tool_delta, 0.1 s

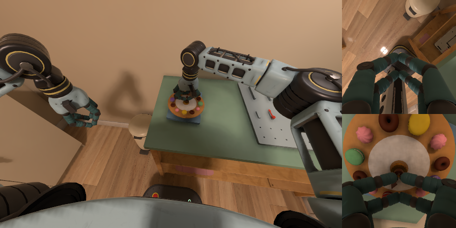R 71 403 404, -2 100 8, -99 0 -16, 4, tips 19 -10 108, 19 10 108, -19 5 108, -19 -5 108. L -284 333 227, 1 100 0, 83 -1 56, 0, tips 18 5 130, 19 -8 130, -19 -7 131, -19 6 130. Base. Camera 454, 0 80 60, 100 0 0

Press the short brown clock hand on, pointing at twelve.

R502500506500500500496t500510492i500485488m500487488r500513488 L500500500t500498499i500504498m500503499r500497498 B500500500
